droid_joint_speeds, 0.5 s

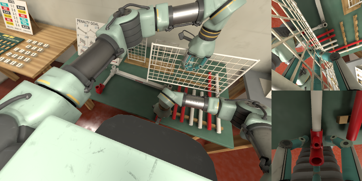R joints 63 17 -101 101 -148 93 7, 385 -25 23, 0 0 -100, -57 -82 0, 52, tips 0 -34 147, 29 17 146, -30 17 147. L joints 92 -3 -79 69 -136 126 31, 525 -79 334, 0 0 -100, 100 7 0, 0, tips 0 6 146, 6 -1 146, -4 -1 145. Torso joints 408. Base. Head 20 56. Camera 94 24 701, 52 19 -83, 34 -94 0

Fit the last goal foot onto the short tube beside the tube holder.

[0.02, -0.01, 0.02, -0.09, 0.05, -0.03, -0.07, 0.64, 0.000, 0.000, 0.000, 0.000, 0.000, 0.000, 0.000, 0.000, 0.000, 0.00, 0.00, 0.00, 0.00, 0.00, 0.00, 0.00, 0.83, 0.000, 0.000, 0.000, 0.000, 0.000, 0.000, 0.000, 0.000, 0.000, 0.000, 0.000, 0.000, 0.000, 0.00, 0.00]
